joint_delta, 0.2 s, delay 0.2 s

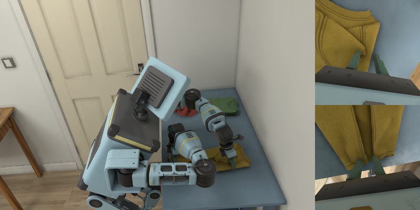R joints 118 6 -90 123 -82 99 -73, 271 -11 31, -14 -20 -97, 19 -97 17, 32. L joints 127 6 -98 77 85 -74 82, 585 -44 31, 22 -9 -97, 14 -98 13, 40. Torso joints 318. Base. Camera 313 -1046 1157, -7 82 -57, 99 1 -11

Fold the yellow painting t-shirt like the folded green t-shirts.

R501537497530496505493500 L495446499436508508491500 T501 B500500500
